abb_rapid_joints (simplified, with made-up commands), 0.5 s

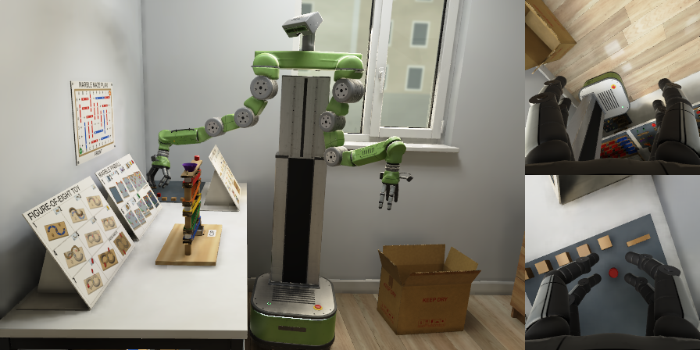R joints 103 31 27 23 53 -99 26, 55 -748 835, 38 -7 -92, -20 -98 -1, 36, tips 18 -26 146, 18 26 147, -18 26 147, -18 -26 147. L joints 51 -27 29 111 120 147 -134, 245 397 867, 0 0 -100, 91 -41 0, 126, tips 18 74 147, 18 -74 147, -18 -74 147, -18 74 147. Torso joints 766. Base. Camera 1960 -26 1350, -97 -9 -22, -10 99 4
T_ROB_R: MoveAbsJ [102.7,30.9,27.4,23.0,53.2,-99.3,26.4], v10, fine, tool0;
T_ROB_R: g_MoveTo 36.5;
T_ROB_R: Set_thumb [18.1,-26.3,146.4];
T_ROB_R: Set_index [18.4,26.2,146.7];
T_ROB_R: Set_middle [-18.4,26.3,146.8];
T_ROB_R: Set_ring [-18.4,-26.4,146.9];
T_ROB_L: MoveAbsJ [50.5,-27.2,28.7,110.9,120.3,147.4,-134.1], v10, fine, tool0;
T_ROB_L: g_MoveTo 126.1;
T_ROB_L: Set_thumb [18.4,74.0,146.6];
T_ROB_L: Set_index [18.4,-74.1,146.5];
T_ROB_L: Set_middle [-18.4,-74.1,146.5];
T_ROB_L: Set_ring [-18.4,74.1,146.5];
Set_torso [765.6];
Set_base [0.0,0.0,0.0];

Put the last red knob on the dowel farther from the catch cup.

T_ROB_R: MoveAbsJ [102.5,37.6,16.2,20.4,49.6,-90.1,19.9], v100, fine, tool0;
T_ROB_R: Set_index [18.4,26.1,146.7];
T_ROB_R: Set_middle [-18.4,26.8,146.8];
T_ROB_R: Set_ring [-18.4,-26.3,146.9];
Set_base [0.0,-0.1,0.0];
